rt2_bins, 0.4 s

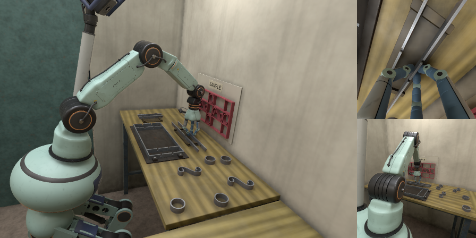R 502 238 23, 0 0 -100, 98 21 0, 7, tips 0 -13 147, 8 5 148, -10 6 146. Base. Camera 209 -833 507, 18 92 -34, 98 -17 8

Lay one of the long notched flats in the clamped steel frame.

0 128 128 128 128 128 128 255 128 131 126 126 126 126 132 125 126 128 128 128
